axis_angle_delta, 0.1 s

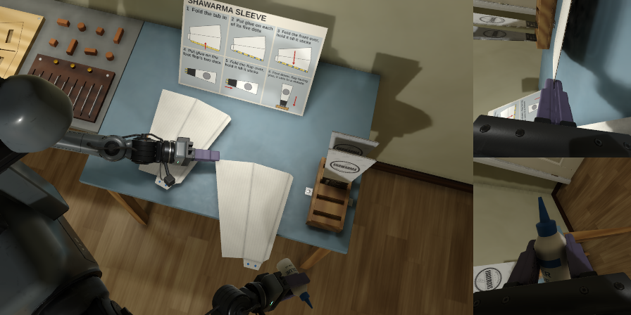R 410 -406 916, 78 -32 -54, -60 -14 -78, 39. L 478 17 854, 75 -61 -26, -15 23 -96, 0. Base. Camera 230 -383 2091, 22 27 -94, 77 -64 0

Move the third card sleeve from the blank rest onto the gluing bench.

right position: 0.0 0.1 0.0; rotation: 0.87 -0.27 0.41 0.1; gripper: 0.1
left position: 0.2 -0.6 -0.3; rotation: 0.79 0.59 0.16 1.3; gripper: 0.0
